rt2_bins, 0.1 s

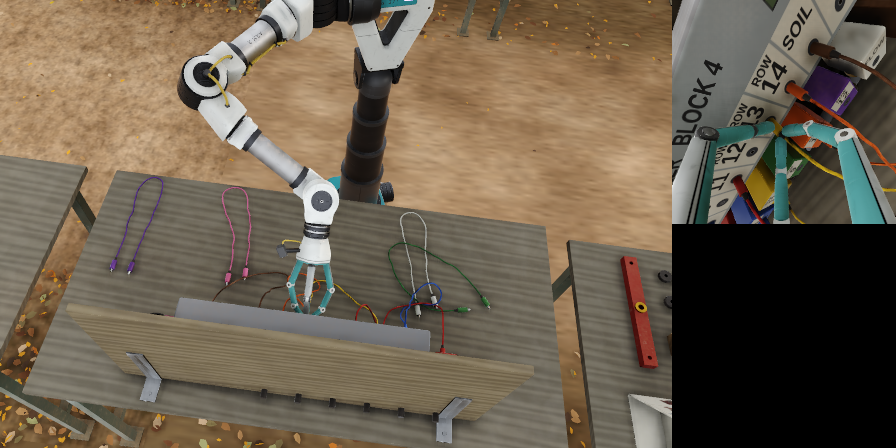R 723 -371 236, 67 -24 -70, -66 24 -71, 11, tips 0 -21 200, 7 0 196, -8 0 196. Base. Camera 1186 -473 1426, -50 16 -85, 23 97 5

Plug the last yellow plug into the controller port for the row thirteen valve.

0 128 128 128 128 128 128 213 128 128 128 129 129 129 127 130 129 128 128 128
